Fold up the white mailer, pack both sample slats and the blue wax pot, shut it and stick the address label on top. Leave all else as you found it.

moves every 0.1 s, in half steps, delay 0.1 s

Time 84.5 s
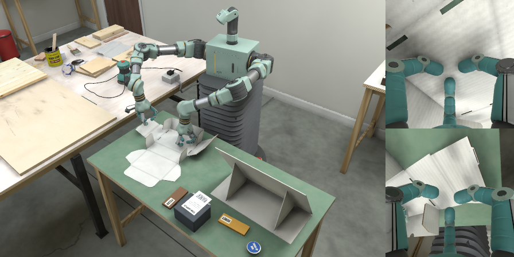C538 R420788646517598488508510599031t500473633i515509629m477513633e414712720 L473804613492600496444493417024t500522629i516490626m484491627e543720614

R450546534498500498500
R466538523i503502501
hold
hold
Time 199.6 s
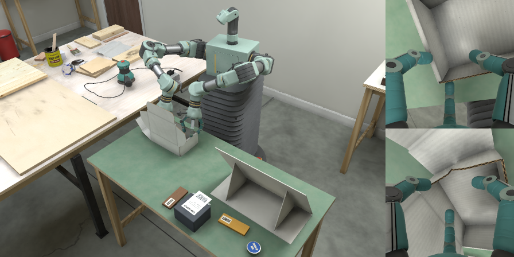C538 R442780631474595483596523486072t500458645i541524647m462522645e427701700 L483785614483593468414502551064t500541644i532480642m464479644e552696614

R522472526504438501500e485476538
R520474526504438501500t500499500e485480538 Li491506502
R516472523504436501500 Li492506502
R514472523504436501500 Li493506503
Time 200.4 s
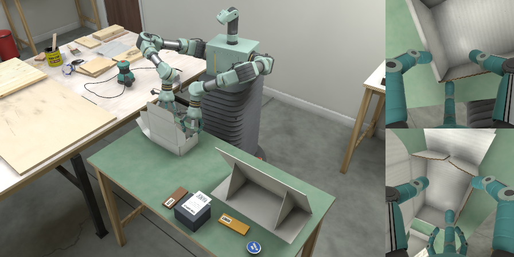C538 R448771639489596474580524555074t500455646i539523647m461522647e422694713 L483785614483593468414502551065t500541644i533480643m464479644e552696614

R487478528501438504500 Li496505503
R467482537499438508500 Li497505503
R450488544498438512500
R441490549496438513500 Li497505503
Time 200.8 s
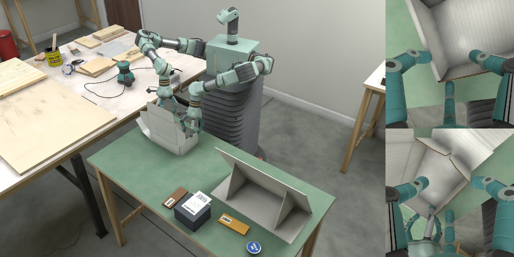C538 R447767644496596473554525580074t500455646i539523647m461522647e419693721 L483785614483593468414502551065t500541644i533480643m464479644e552696614

R437490550495438515500e478504583 Li498505504
R435492550495438515500
R426496552497440516500 L504534501i498505504
R415508559501440516500 Li499505504
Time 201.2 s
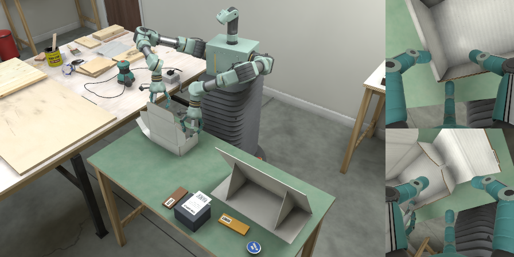C538 R437765653499595469520530593074t500455646i539523647m461522647e415694735 L483785614483593468414502551066t500541644i534479643m464479644e552696614

R406520565503440517500e480544582
R399528570505438519500e483550578 Li500505504
R402532564507438519500e484556568
R410536554506440521500e490546549
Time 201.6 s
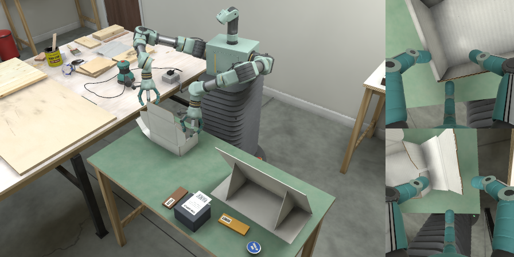C538 R422768664501595470484530594074t500455646i539523647m461522647e412700749 L483785614483593468414502551066t500542644i534479643m464479644e552696614

R426540532508440522500 Li500505504
R445548511508440522500 Li501505504
R464542496507450519500
R483528493
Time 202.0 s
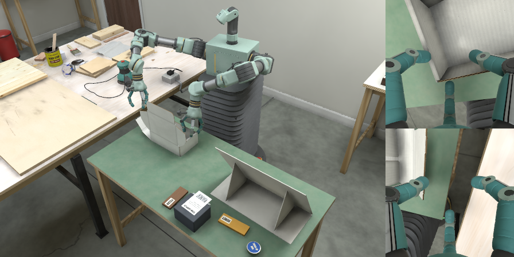C538 R408775671499596474449522583074t500455646i539523647m461522647e410707755 L483785614483593468414502551066t500542644i535479643m464479644e552696614

hold
Li502504505
hold
R500500498500500500500
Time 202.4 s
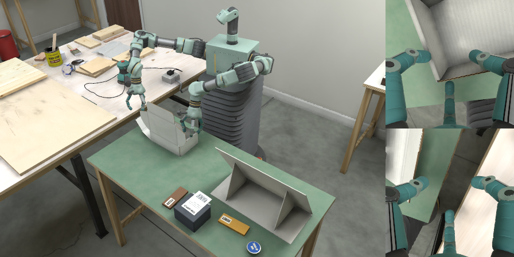C538 R406778671498597475438518576074t500455646i539523647m461522647e410707753 L483785614483593468414502551066t500542644i535480643m464479644e552696614

Li503504505
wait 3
R501500496 Li503504505
Li504504505
hold
Li504503505
hold
hold
R489510482500490500500 L504532501i505503505
R477520468500482500500 L506532501
R469530454498476500500 L506532501
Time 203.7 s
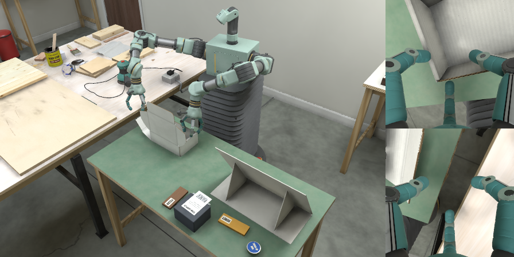C538 R405778670498597475437518576074t500455646i539523647m461522647e410708753 L483785615483593468414502551067t500542644i535479643m464479644e552696614

R472532453496476499500 L506532501
R486532451487482496500
R506528452477490492500 L506532501
R528514452473498493500 Li502503505
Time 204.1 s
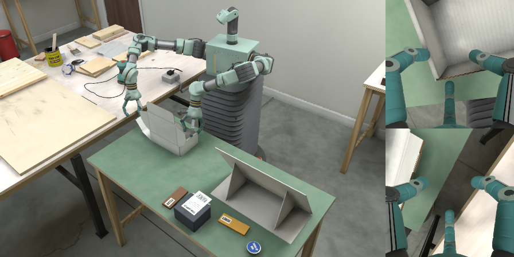C538 R401784662502596473427520566074t500455646i539523647m461522647e409711745 L484785615483593468414502551068t500542644i538480643m464479644e552696614

R545498453472504497500 Li501502505
R557484449475506504500t500499500 Li500502504
R564478446476508508500 Li499503504
R569474443480508513500 Li498503504
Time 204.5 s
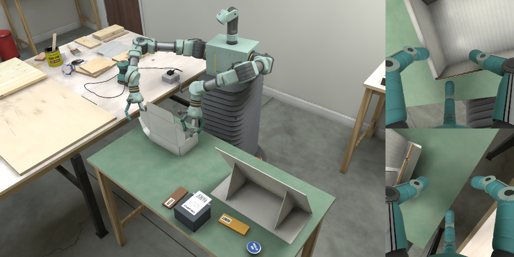C538 R406785654504591458428532562074t500456646i539523647m461522647e409715746 L484785616483593468414502551069t500542644i539479644m464479644e552696614

R569472443482508513500e505480468 Li497503504
R564476446484506511500 Li497502503
R559484451488504510500t500504497i497498497m504498496 Li496502503
R548494457493504507500t500509492i490494488m510494487 Li496502503
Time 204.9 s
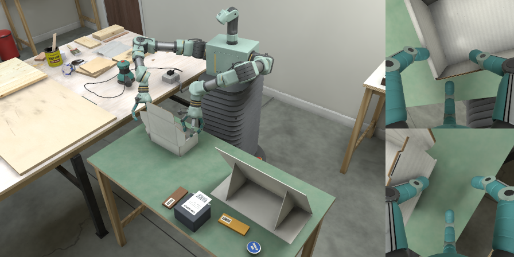C538 R417780644496585448428534561074t500455646i539523647m461522647e409712741 L484785615483593468414502551069t500542644i539479644m464479644e552696614

R541500462t500510488i490494488 Li495502503
R532504465498502502500t500510495i491495498m508495498
R530506469498500502500t500514494i483490494m516491495 Li495502503
R527508470498502502500t500520491i474485486m525485487 Li495502503
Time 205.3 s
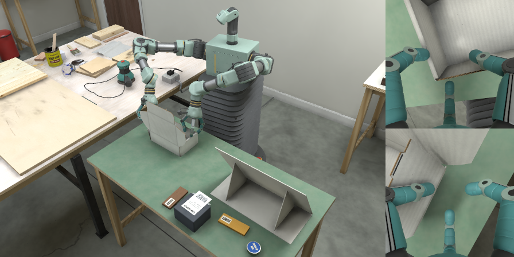C538 R425780638492583445429534561050t500467636i529517636m471517636e410711734 L484785615483593468414502551068t500542644i538479644m464479644e552696614

R525512472498504500500t500518489i474485481m526485482 Li494502503
R525514474498508500500t500488502i511506499m490506499
R522516477500512498500t500483502i519511506m482511506
R518514477502514500500t500473510i525515514m475515514 Li493502503
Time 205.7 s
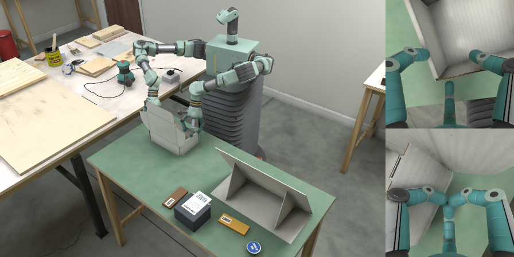C538 R429782633491582444430535562005t500485628i507504625m492503625e411713729 L484785615482593468414502551068t500542644i538479644m464479644e552696614

R512512476506514503500t500485507i504503503m496503503
R511516473512512514500t500486504i505503501m495503501 Li493503502
R508520477520512524500t500486506i505503503m495503503 Li492503502
R507524483521508530500e539470415
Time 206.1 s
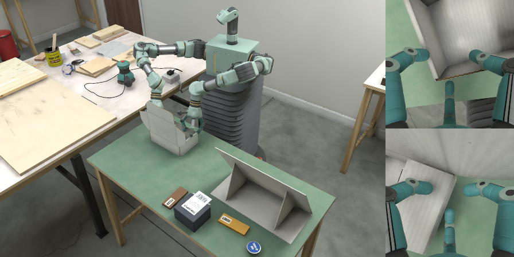C538 R431783630486583447434532568048t500462636i525515635m474515635e413713722 L484785615482593468414502552068t500542644i538479644m464479644e552696614

R504526489519506530500t500501503i499499497m502499497 L506532499
R503528494514502523500t500514494m503498495 Li492502503
R500528498511500518500t500517493i493495495m507495495
R498528500508500512500t500508496m503497498 Li491502503
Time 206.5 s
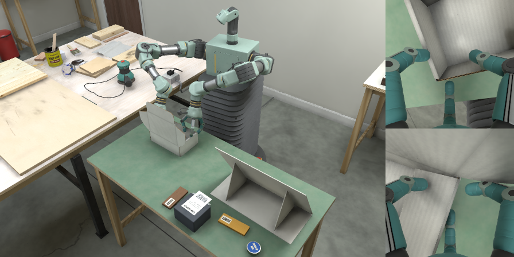C538 R432787628471585456433515573056t500457639i528517634m472518635e419709710 L484785615482593468414502552068t500542644i537480643m464479644e552696614

R498528500507498509500t500501501i496498500m503496500
R500522502505498507500t500502502i496498498m504496498
R500516502503496505500t500504501i496498498
R502510500503496505500t500506497i496497498m504496498
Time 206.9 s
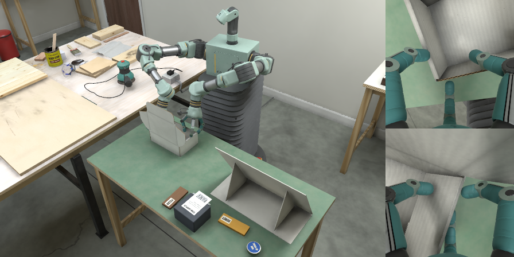C538 R431792628466585459432508573044t500465636i523514632m477515633e421710706 L484785615482593468414502552068t500542644i537479643m464479644e552696614

R502508500501494504500t500505496i497498499m503496499 Li490502503
R502508500501494504500t500504496i497498499
Rt500503497m502497500
R500504498502498502500t500503497i497498499m502497499
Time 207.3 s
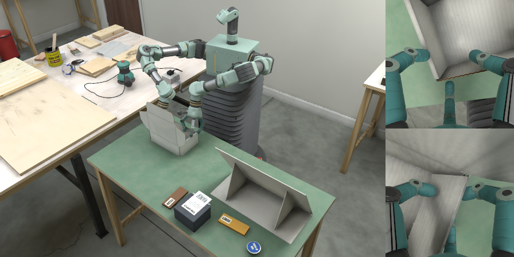C538 R431793628465584459430505571035t500469633i520511631m481513631e421710705 L484785615482593468414502552068t500542644i537479643m464479644e552696614

R502502498t500505498i495497499m504496499
Rt500506499m504495499 Li489502503
Rt500505499i495497498m504495498
Rt500506499i494496498m506494498
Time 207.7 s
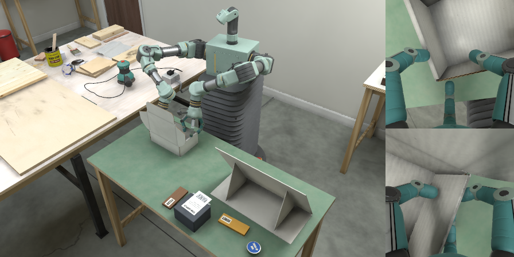C538 R431794629465584459429504570028t500472632i516510630m483512630e421710705 L484785615482593468414502552068t500542644i537479643m464479644e552696614

Rt500507498i494496497m507494497
Rt500507498i494495498m507494497 Li489503503
Rt500507498i494495498m507494497
R503498496t500504499i497496499m504495499
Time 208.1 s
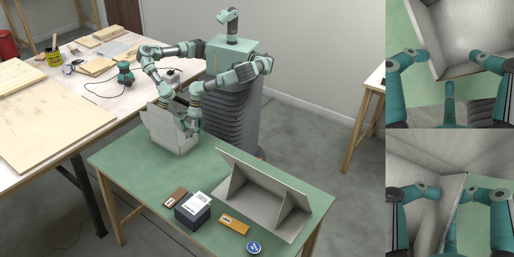C538 R431794629465584459429504570018t500478631i512508629m488509629e421710705 L484785615482593468414502552068t500542644i537478643m464479644e552696614

Rt500502500i499497500m501497500
Rt500501500i500497500m500497500 Li489504502
R503502496502498500500i500498500m500498500 Li488505502
R505512497511496498500t500500499i500499500m500499500
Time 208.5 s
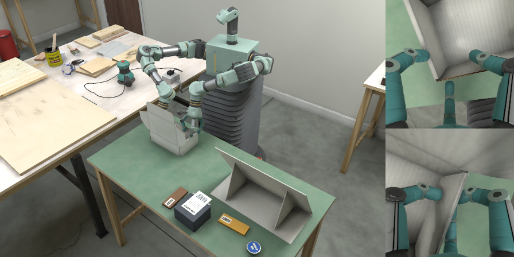C538 R431794629465584459429504570015t500479632i510507630m490509630e421710705 L484785615482593468414502552068t500542644i537478644m464479644e552696614

R506524499517492497500t500501500i503500502m501497502
R508528499521492497500
R508530501518492499500
R506522501512494500500m501495501
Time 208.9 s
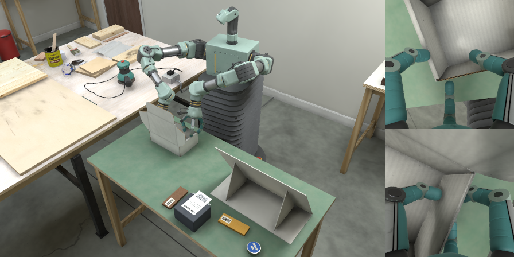C538 R431797629467587464427500568017t500478632i512509632m491509631e422711703 L484785615482593468414502552068t500542644i537479644m464479644e552696614

R504518501508496501500m501494501
R502514498506498501500m502494501 Li488504502
R502514498506498501500m502494500 Li488504501
R502512498506496503500t500502500i500499500m502494500
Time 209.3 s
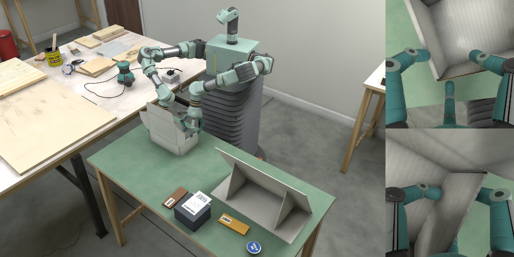C538 R432799630468589468425496566017t500478633i514509632m493509632e423711701 L484785615482593468414502552067t500542644i537479644m464479644e552696614

R502512498506496503500t500507497i494495496m504492495
R502512498t500515492i484490487m512487486
Rt500521487i478486479m519484477
R505506497502498502500t500519487i479487480m519484478
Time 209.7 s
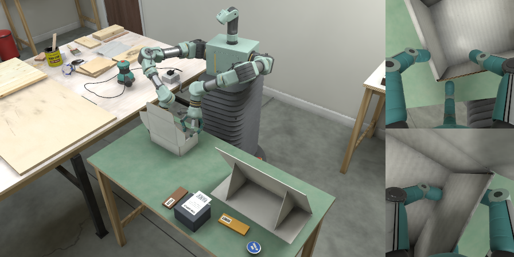C538 R432801630467590471424493565011t500481632i511508631m497507631e424712700 L484785615482593468414502552067t500542644i536479643m464479644e552696614

R507504497499498508500t500510493i487492489m512490488
R507506497492496521500t500500499i498499499m503498499
R507508497489494531500t500496501i502501501m499501501
R504510499495494532500t500494501i503502501m497502501
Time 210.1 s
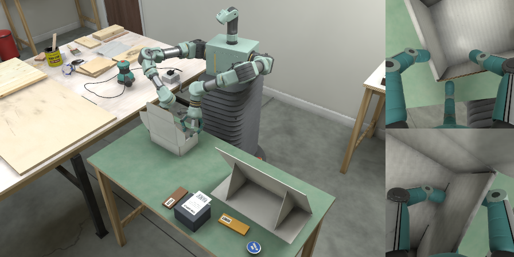C538 R431802630463588470425491565006t500485631i509507629m497506630e424712699 L484785615482593468414502552067t500542644i536479643m464479644e552696614

R502514502502496527500i503501501
R501520504506500525500
R501524506508502526500t500499500
R501526506508502526500
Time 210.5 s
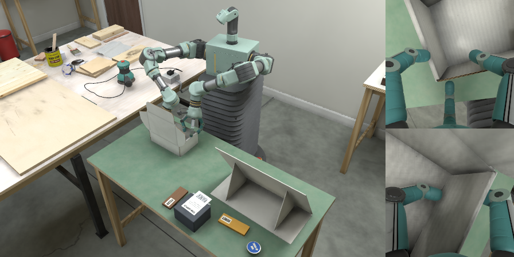C538 R430801630454583468424482562014t500479632i512508630m495508631e427710696 L484785615482593468414502552067t500542644i536479643m464479644e552696614

R501528506506502525500
hold
R503530505501504518500
hold
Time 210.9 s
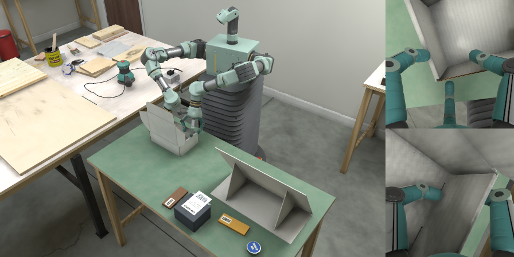C538 R430801630449581471424474560015t500478631i512508631m495508631e429709693 L484785615482593468414502552067t500542644i537479643m464479644e552696614

Li487503501
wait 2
R503530505497504518500
R503532505493504519500t500501501
R503532505491504519500
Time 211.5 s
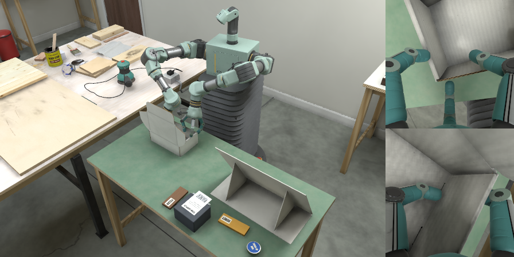C538 R430801630449581471424474559015t500478631i512508631m495508631e429709693 L484785615482593468414502552067t500542644i536479643m464479644e552696614

R503532505491504519500
R503534505488504520500
R503534507488504522500
R503536507486504522500
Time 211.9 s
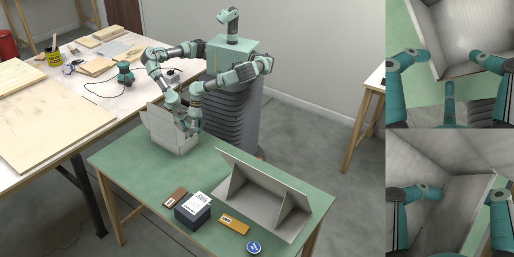C538 R430800630449580468424475559015t500479632i512508631m495508631e429709693 L484785615482593468414502552067t500542644i536479643m464479644e552696614

R503538507486504522500t500501499
R501538506486504522500t500500499
Rt500502499 Li486504501
Rt500503500i501500500
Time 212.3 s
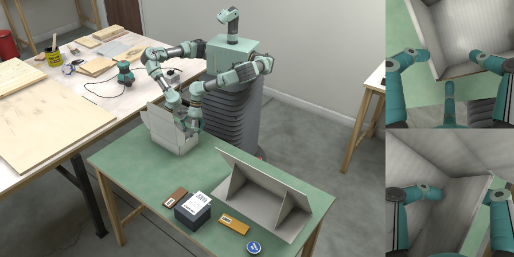C538 R430800630448578465423476560014t500479632i512509631m495508631e429709694 L484785615482593468415502552068t500542644i537479643m464479644e552696614

Ri501500500
hold
hold
R497540508493508517500t500493501i508503501m489505501
R499536508495508515500t500485501i516507501m481508501
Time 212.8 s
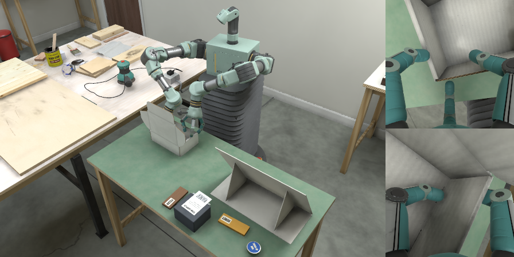C538 R431800630448578464423476559013t500482632i512509631m495508631e429709693 L484785615482593468414502552068t500542644i537478643m464479644e552696614

R499532508498508514500t500485501i518507501m482507501 Li485505500
R499528506498508512500t500493501i510504501m487504501
R499522504498506512500t500500501i502501501 Li485505500
R502518502496506510500t500497503i503502505m491503505 Li485506500
